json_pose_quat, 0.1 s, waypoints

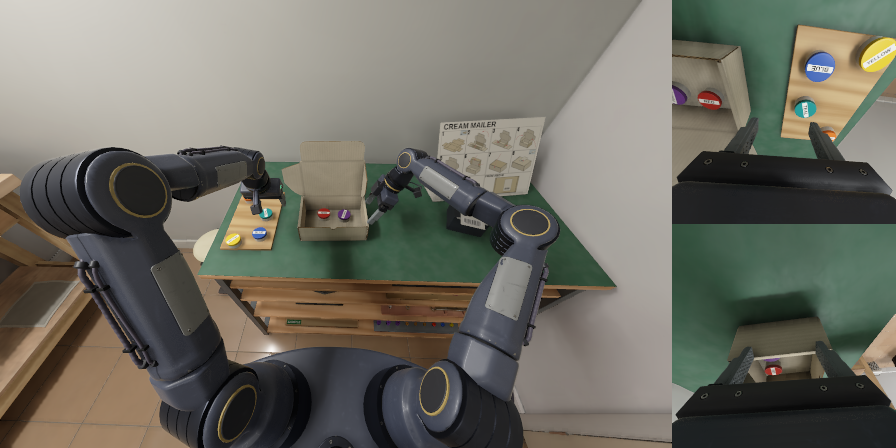R 600 -99 84, -2 44 -90, -100 -1 1, 89. L 580 237 131, 36 2 -93, -5 100 0, 72. Base. Camera 49 2 655, 65 2 -76, 3 -100 0
{"right": {"position": [0.600, -0.099, 0.084], "rotation": [0.153, -0.693, 0.685, 0.165], "gripper": 0.089}, "left": {"position": [0.580, 0.237, 0.131], "rotation": [0.184, -0.023, 0.983, 0.005], "gripper": 0.072}, "base": [0.000, 0.000, 0.000]}

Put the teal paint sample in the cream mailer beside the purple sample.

{"right": {"position": [0.601, -0.101, 0.074], "rotation": [0.152, -0.694, 0.686, 0.155], "gripper": 0.090}, "left": {"position": [0.599, 0.287, 0.110], "rotation": [0.181, -0.024, 0.983, 0.005]}}
